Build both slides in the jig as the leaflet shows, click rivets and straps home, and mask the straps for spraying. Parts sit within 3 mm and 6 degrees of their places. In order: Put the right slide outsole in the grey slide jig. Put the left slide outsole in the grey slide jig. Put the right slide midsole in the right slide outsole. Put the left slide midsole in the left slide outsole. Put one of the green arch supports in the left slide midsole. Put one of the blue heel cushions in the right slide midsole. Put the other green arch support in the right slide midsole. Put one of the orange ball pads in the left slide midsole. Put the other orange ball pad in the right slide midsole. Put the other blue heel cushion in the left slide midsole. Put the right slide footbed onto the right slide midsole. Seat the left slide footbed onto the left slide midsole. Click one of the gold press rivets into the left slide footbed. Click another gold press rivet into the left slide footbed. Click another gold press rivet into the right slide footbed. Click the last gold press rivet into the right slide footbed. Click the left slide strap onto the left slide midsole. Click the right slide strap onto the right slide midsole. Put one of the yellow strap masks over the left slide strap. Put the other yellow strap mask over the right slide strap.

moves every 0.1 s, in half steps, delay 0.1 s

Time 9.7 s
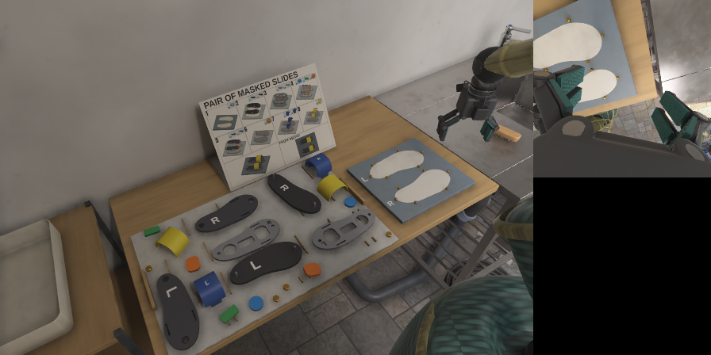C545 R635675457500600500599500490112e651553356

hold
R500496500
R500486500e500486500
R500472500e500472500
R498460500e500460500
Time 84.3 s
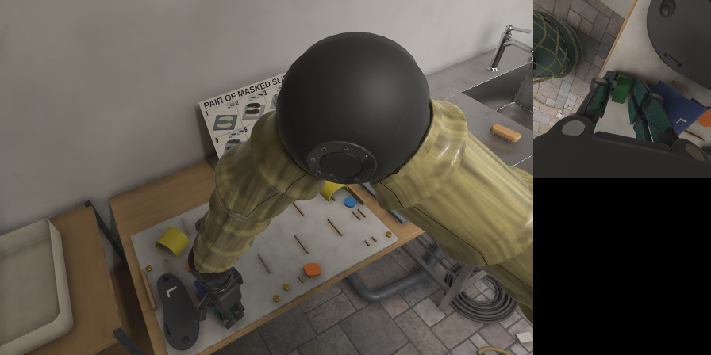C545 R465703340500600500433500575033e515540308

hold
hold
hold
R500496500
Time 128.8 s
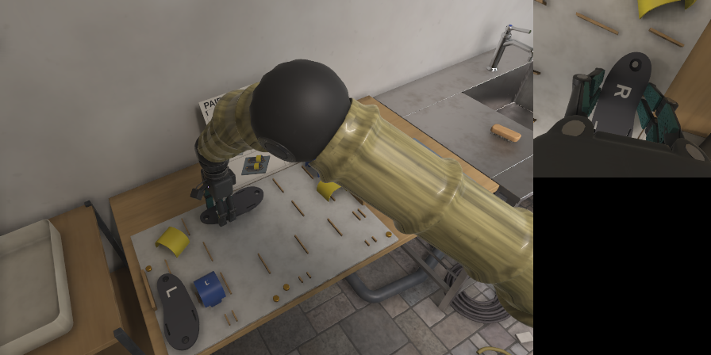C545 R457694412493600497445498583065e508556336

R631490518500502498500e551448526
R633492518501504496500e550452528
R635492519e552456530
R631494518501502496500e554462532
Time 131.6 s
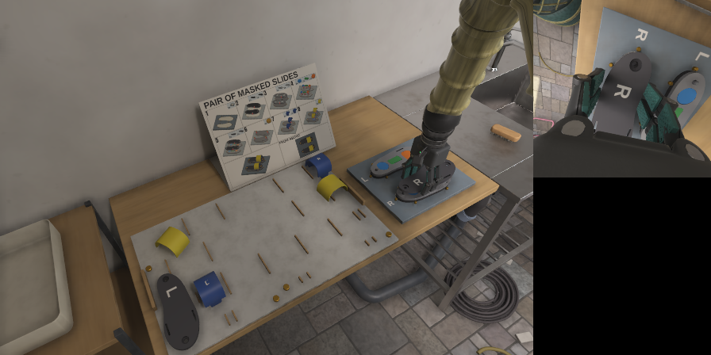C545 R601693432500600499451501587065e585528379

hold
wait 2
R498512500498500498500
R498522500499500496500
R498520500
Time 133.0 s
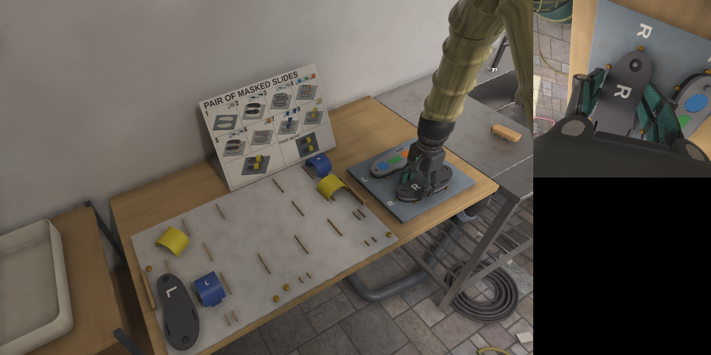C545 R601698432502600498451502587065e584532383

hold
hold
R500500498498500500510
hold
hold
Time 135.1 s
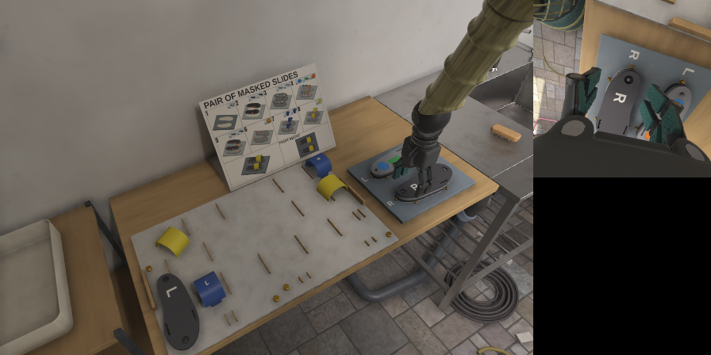C545 R593689427502600498453502588075e601523376

R484498487500502500522e528500502
R441496463500510500500e470492487
R402496441500518498500e419486472
R386496428500528498500e397486462
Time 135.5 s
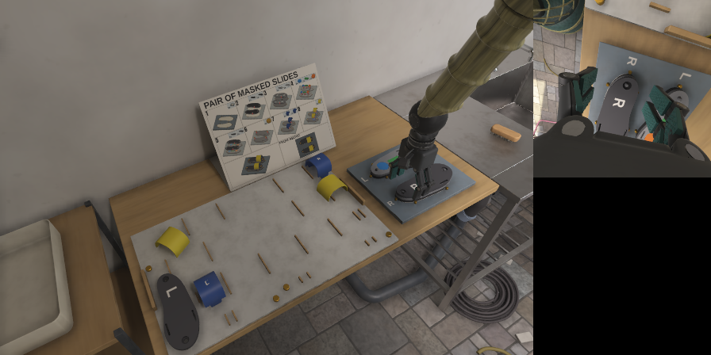C545 R588689424501600498455502589094e604522376

R386496426502534500500e395490456
R390496427502540502500
R391498431500542502500
R387500432500544502500
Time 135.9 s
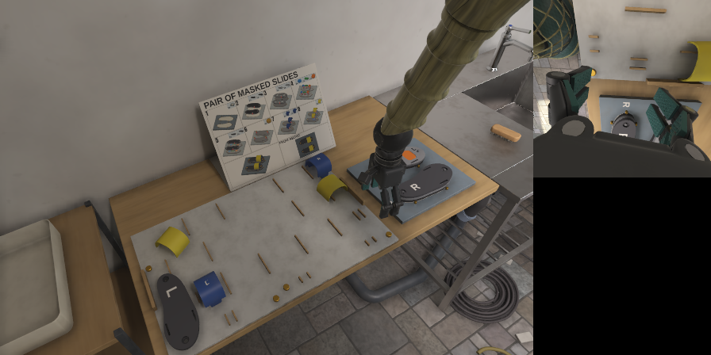C545 R564688409502600499478501598097e581520366

R385498430500544500500
R388496428500544502500
R389496430502544502500
R389498432502544502500e410510413
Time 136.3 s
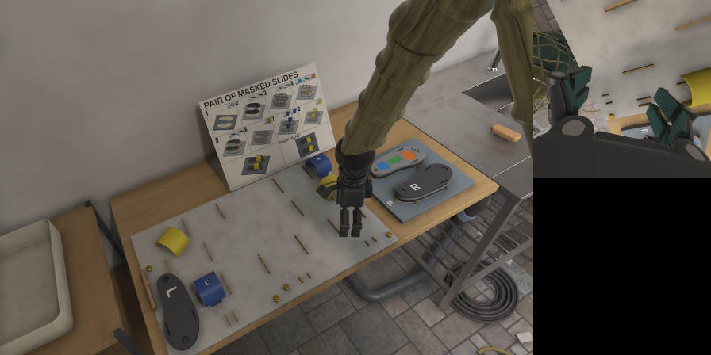C545 R537688392502600499515500599097e554520347

R387500432500544502500
R387498430500544502500
R387498430500544502500
R387498430500544502500
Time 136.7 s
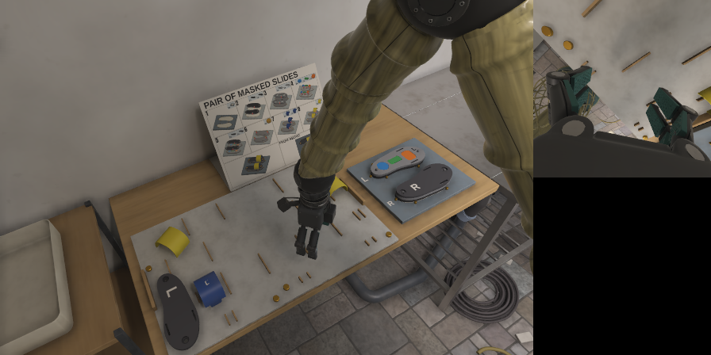C545 R513688378502600500547499588097e536524325

R387498432500544502500
R387498432502544502500e448530403
R389498430502544502500e466524432
R413498446499534504500e483514467
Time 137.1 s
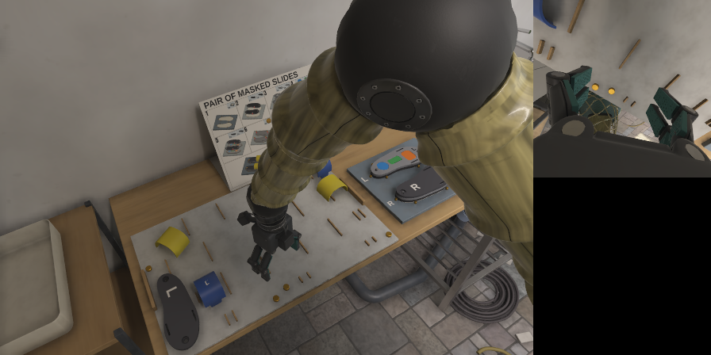C545 R492688365502600501570498571097e525529308

R457498475499516504500e495504495
hold
R500498502
hold
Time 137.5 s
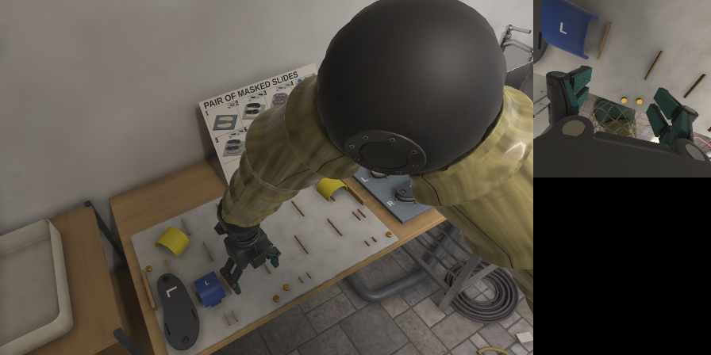C545 R480688358501600501580498560097e523531303

hold
hold
R498478498e516486502
R491460495e530474503
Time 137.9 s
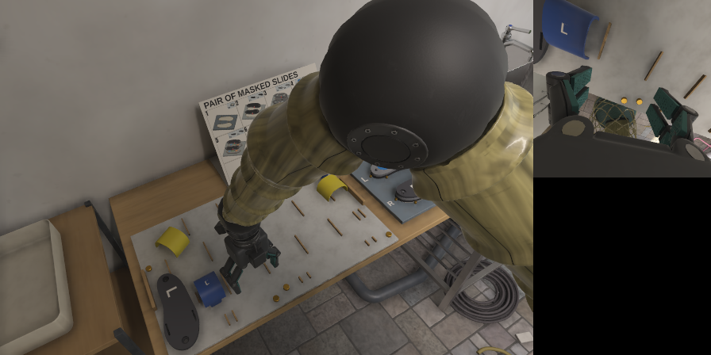C545 R480688358501600501580499560097e524530304

R472458482500504500500e526478502
R448474468500508500500e510492502
R418494451500518500500e489510504
R400514440500528500500e472526508
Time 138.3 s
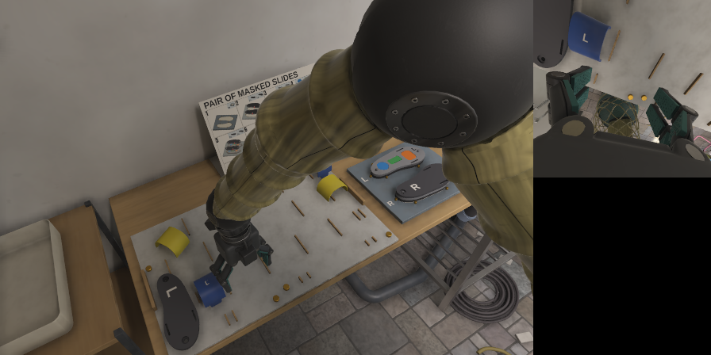C545 R474680354500600501582499558097e528527304

R393522435500532500500e462536510
R391526433500532500500e459540516
R398526438500528502500e458542508
R411528446500524502500e458544508
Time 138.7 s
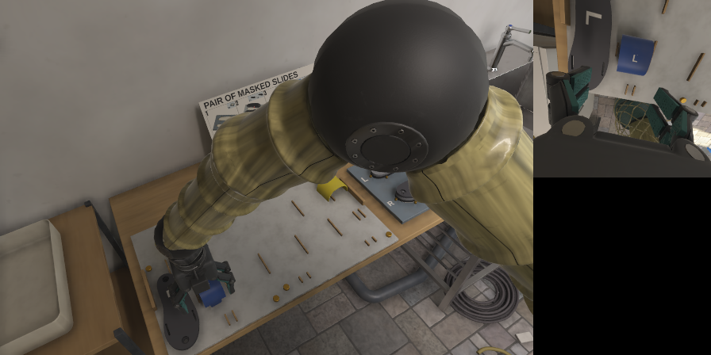C545 R452684341502600501592498538097e520534305

R439534460500514502500e467538519
R467540479500506502500e475530529
R487532492
R496520499
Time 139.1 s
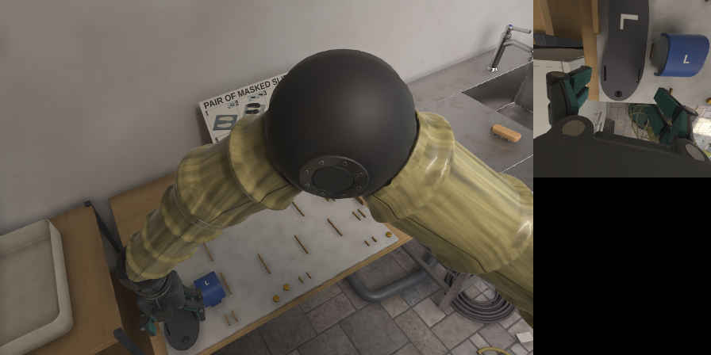C545 R438692332502600501596498527097e512543308

R500512498
R500510500
hold
R502504500
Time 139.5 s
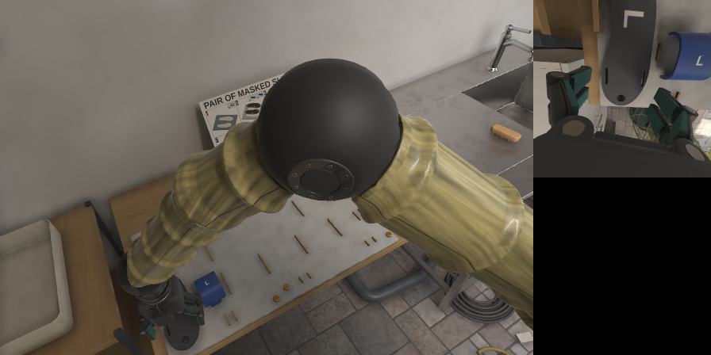C545 R437695332501600501596499527097e511545309

hold
hold
hold
hold
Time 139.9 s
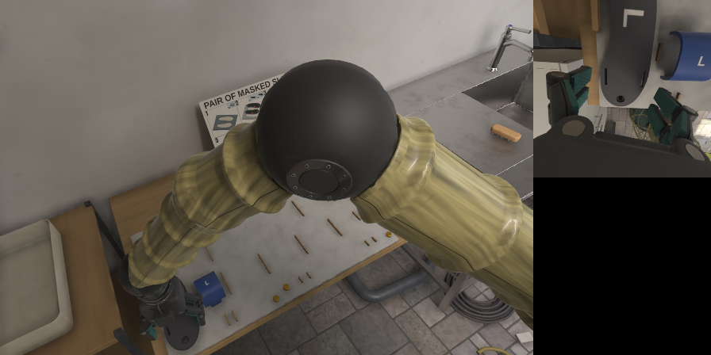C545 R437696332501600501596499527097e511545309

R500518502498500502500
R502536502
R502540500
R500532500
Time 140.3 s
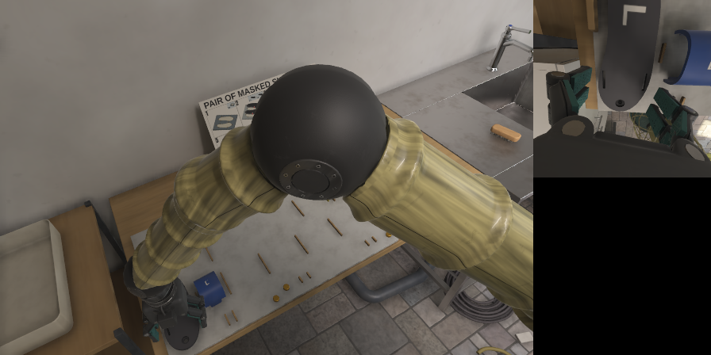C545 R438702332500600500596500527097e508548311

R500518498
R502508498500500500480
hold
R500500500
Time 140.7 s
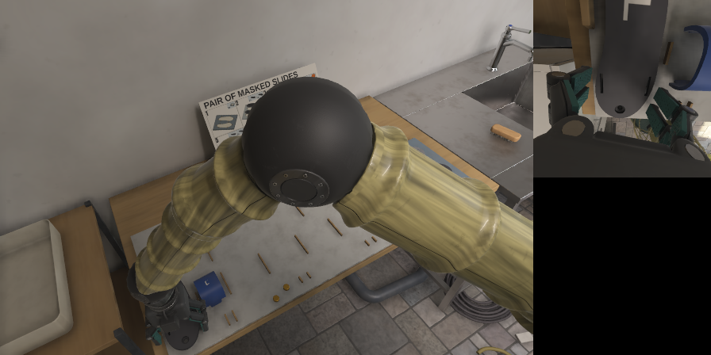C545 R438704332500600500596500527082e507550312

hold
R500496500
R500476500
R500452500
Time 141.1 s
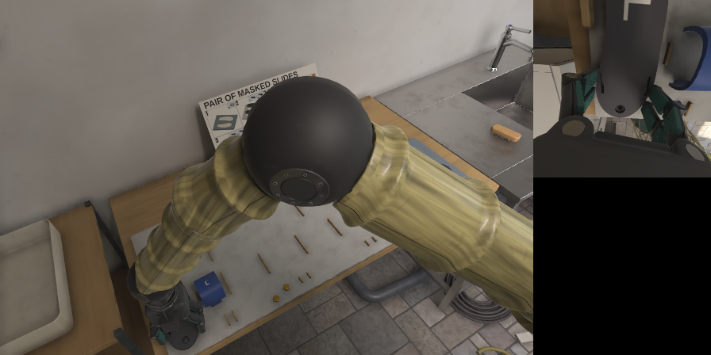C545 R438704332501600500596500527080e507550312

R504426503
R511416508
R531424525498498500500
R554446543498494500500
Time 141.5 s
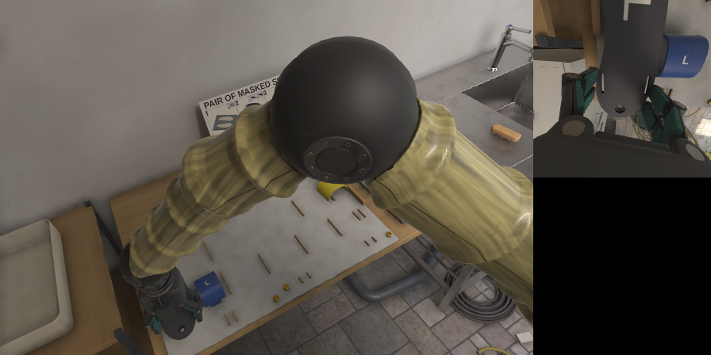C545 R439688333500600500596500527080e514541310

R579468565500490500500
R593486577500486498500
R599496580500482498500
R599500580500478500500e559472580
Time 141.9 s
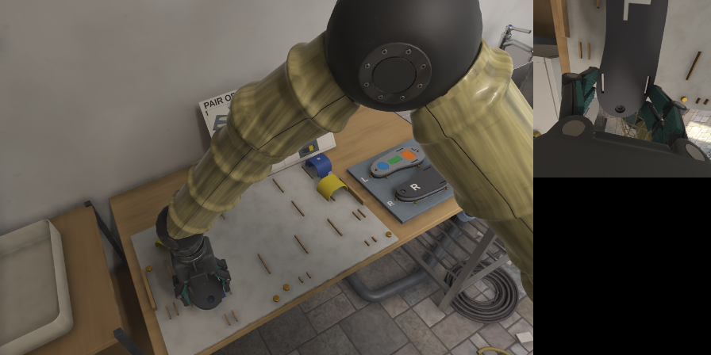C545 R457682348500600499594500535080e526531320

R601502582500472500500e564476585
R603502582500468498500e566480583
R601502582502468498500e567484577
R599502582502468498500
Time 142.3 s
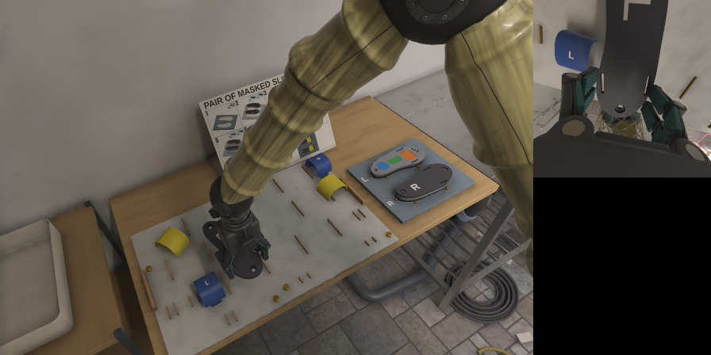C545 R479683365500600499584501555080e540526338

R599502582502468498500
R601502582502466500500
R599500582500468500500
R601500582500468498500
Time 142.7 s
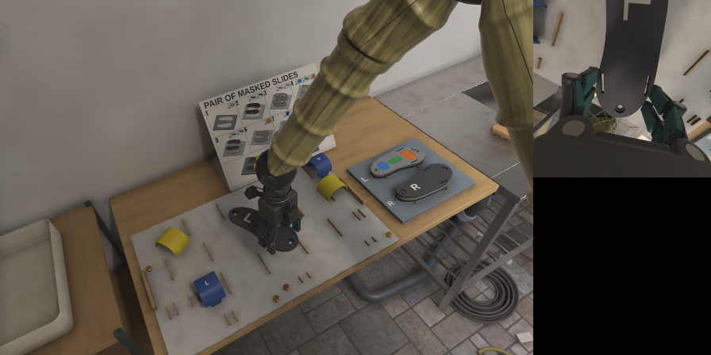C545 R500683383499600499568501574080e557523355

R601502582502466498500
R601502582502466498500
R601502582502468498500
R601502582502468498500e603512556
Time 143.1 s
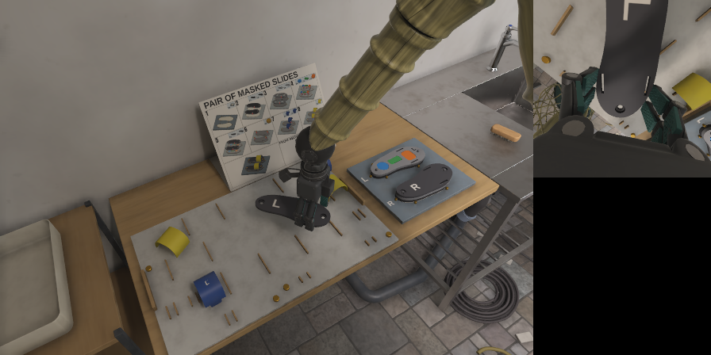C545 R522684400500600499547501588080e577524370

R598500584502468498500e607516553
R600500584502468498500
R601500582502468498500
R599500582502468498500e591518528
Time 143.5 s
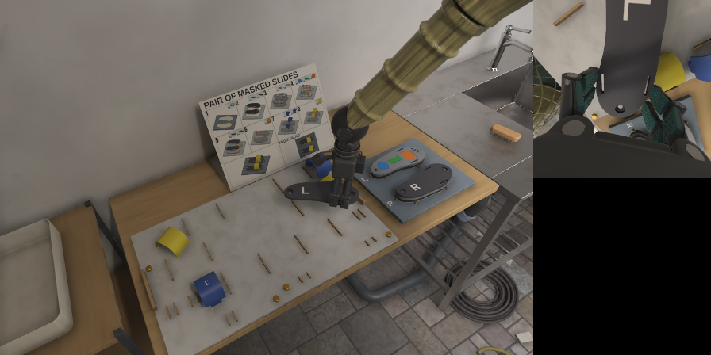C545 R543685418500600499524501597080e601528382

R600500584502468498500e557508511
R600502584502468498500e525498498
R598500584502468498500e513498496
R599498582502468498500e508500499
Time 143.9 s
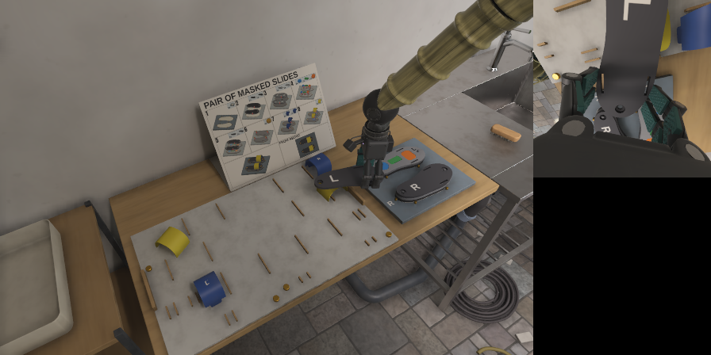C545 R565685435500600499500501600080e616530386

R602498584502470500500e506504503
R600500584502474500500e501508508
R598500584502480498500e494512513
R597500580502484498500e487514516
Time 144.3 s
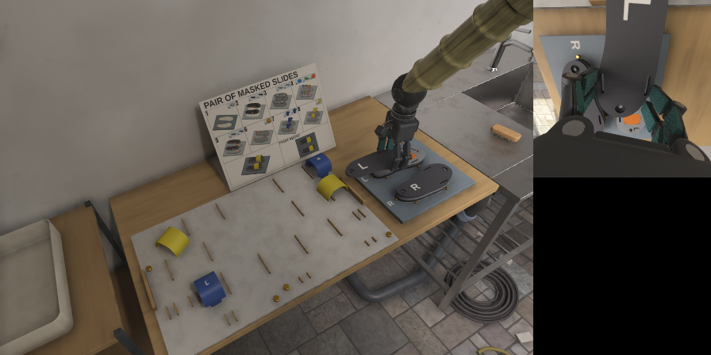C545 R587686454499600499479501598080e620532388

R590502572502488498500e481518519
R577508562e476522523
R550520542e472524524
R529528525e472524524
